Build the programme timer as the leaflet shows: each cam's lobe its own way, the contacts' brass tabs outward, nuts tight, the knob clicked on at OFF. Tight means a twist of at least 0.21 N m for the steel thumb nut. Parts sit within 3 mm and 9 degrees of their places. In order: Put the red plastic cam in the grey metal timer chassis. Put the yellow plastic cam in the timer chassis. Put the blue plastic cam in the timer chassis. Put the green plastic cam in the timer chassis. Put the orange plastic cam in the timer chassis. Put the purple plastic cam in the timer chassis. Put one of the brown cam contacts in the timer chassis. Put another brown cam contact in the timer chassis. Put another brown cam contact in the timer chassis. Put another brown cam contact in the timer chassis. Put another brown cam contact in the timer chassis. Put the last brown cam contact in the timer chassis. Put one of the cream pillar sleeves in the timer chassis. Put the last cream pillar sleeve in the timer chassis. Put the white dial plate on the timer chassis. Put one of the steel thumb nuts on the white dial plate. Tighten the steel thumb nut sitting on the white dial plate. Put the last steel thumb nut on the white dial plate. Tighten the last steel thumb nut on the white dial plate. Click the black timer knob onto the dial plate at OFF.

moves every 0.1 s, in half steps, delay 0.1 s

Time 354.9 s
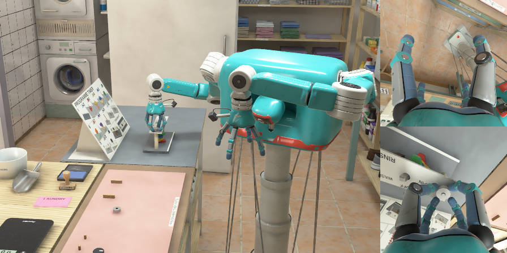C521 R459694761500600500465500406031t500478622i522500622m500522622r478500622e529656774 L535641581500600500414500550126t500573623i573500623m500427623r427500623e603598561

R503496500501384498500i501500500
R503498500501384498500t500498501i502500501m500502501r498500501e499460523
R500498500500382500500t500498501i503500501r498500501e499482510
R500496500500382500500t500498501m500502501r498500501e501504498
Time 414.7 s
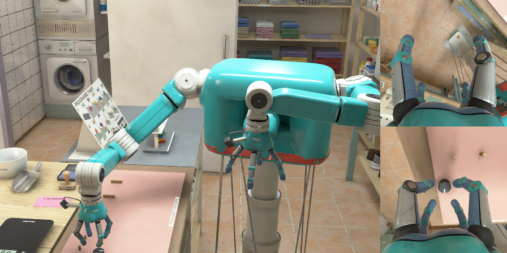C521 R425706558500600500583500556050t500468623i532500623m500532623r469500623e441661628 L541641538500600500404500529126t500573623i573500623m500427623r427500623e612598535

Re534526485
hold
hold
R502498501
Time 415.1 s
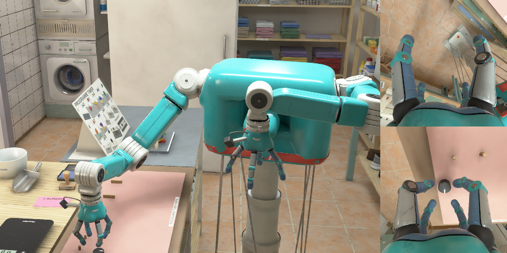C521 R425706558500600500583500556050t500468623i532500623m500532623r469500623e447666625 L541641538500600500404500529126t500573623i573500623m500427623r427500623e612598535

R509514502500498500500e498502506
R517530502500496500500e495504512
R514538502e494500513
R509538502500498500500e492498512
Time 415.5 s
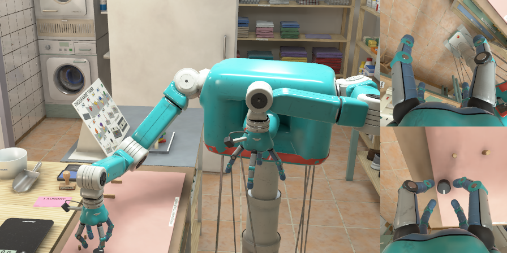C521 R427710558500600500582500557050t500468623i532500623m500532623r469500623e447667627 L541641538500600500404500529126t500573623i573500623m500427623r427500623e612598535

R506532502e493498508
R503522503e495498506
R499510502e493494505
Rt500504500i496500500m500496500r504500500e492494503
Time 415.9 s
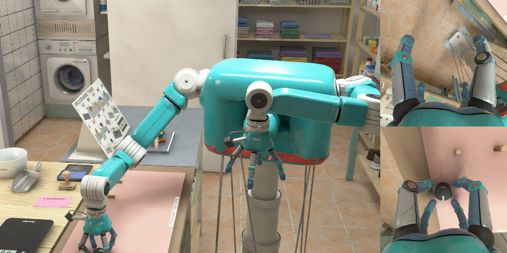C521 R428717558500600501581500558050t500468623i532500623m500532623r469500623e446666628 L541641538500600500404500529126t500573623i573500623m500427623r427500623e612598535

Rt500511500i489500500m500489500r511500500
Rt500509500i491500500m500491500r508500500
Rt500507498i490500497m500489497r510500497
R502496501t500502500i498500500m500497500r502500500
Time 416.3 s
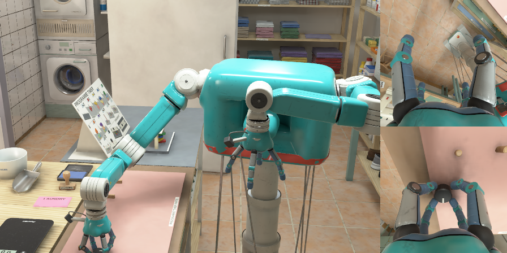C521 R427718558500600501582500558038t500475623i527500623m500526623r474500623e444665629 L541641538500600500404500529126t500573623i573500623m500427623r427500623e612598535

Rt500505498i493500497m500492497r508500497
Rt500515494i480500491m500479490r520500491
Rt500523487i468500480m500467479r532500480
Rt500523486i469500480m500468478r532500479
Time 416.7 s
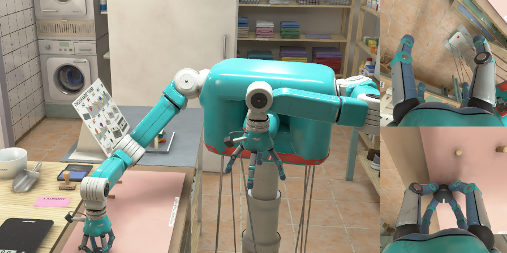C521 R427718558500600500582500558030t500479622i522500622m500522623r478500622e445665629 L541641538500600500404500529126t500573623i573500623m500427623r427500623e612598535

Rt500521488i471500482m500470481r530500481
Rt500519489i473500484m500472483r528500483e492492503
R502494501t500519490i474500485r527500484
R500490503t500518490m500473484e489488504
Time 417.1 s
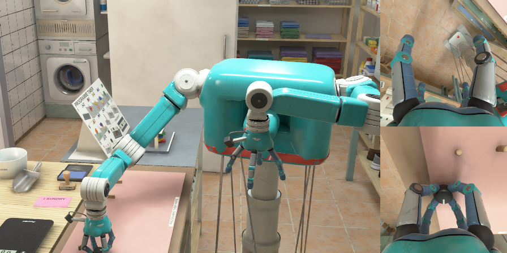C521 R428718558500600500581500558026t500480622i520500621m500520622r480500622e444665629 L541641538500600500404500529126t500573623i573500623m500427623r427500623e612598535

R502486501i475500485r526500484
R502480504
R502474520500502500500i475500486m500474485r526500485
R503470542500506500500
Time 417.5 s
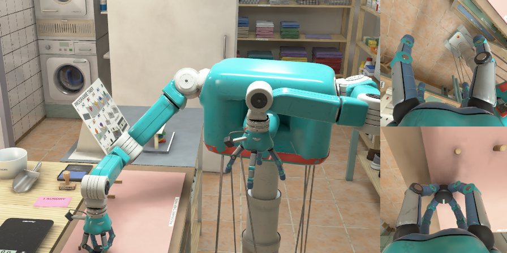C521 R428716558500600500581500558026t500480622i520500621m500520622r480500622e442663629 L541641538500600500404500529126t500573623i573500623m500427623r427500623e612598535

R507472575498518499500e471498577
R510474606498530499500
R511476623501538498500e475490621
R513478627501542498500e483484625
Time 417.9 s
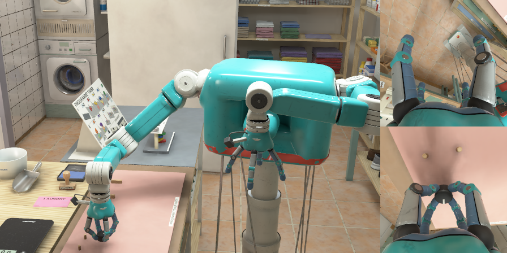C521 R429710573499600500588501547026t500480622i520500621m500520622r480500622e437663645 L541641538500600500404500529126t500573623i573500623m500427623r427500623e612598535

R511480628501546498500e498488625
R510480627501550498500e511488625
R508478626500552500500e511468625
R508480626500554500500e521464626
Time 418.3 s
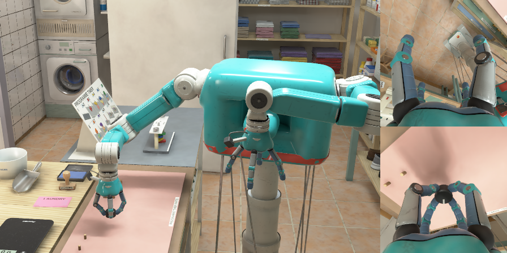C521 R431706601499600500599500514026t500480622i520500621m500520622r480500622e436660673 L541641538500600500404500529126t500573623i573500623m500427623r427500623e612598535

R510480627500556497500
R510480627500558497500
R510482627501560498500
R508482626503562500500
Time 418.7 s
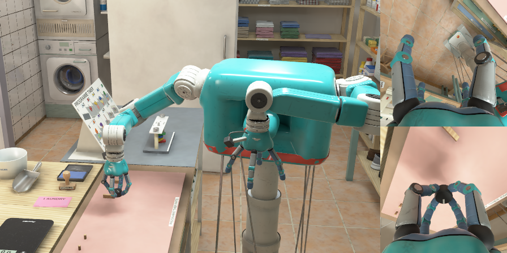C521 R433702628500600499596500472026t500480622i520500621m500520622r480500622e445653700 L541641538500600500404500529126t500573623i573500623m500427623r427500623e612598535

R511482625501562498500
R514482625500562500500
R514482625502562501500e626490568
R515482624502562501500e627490551
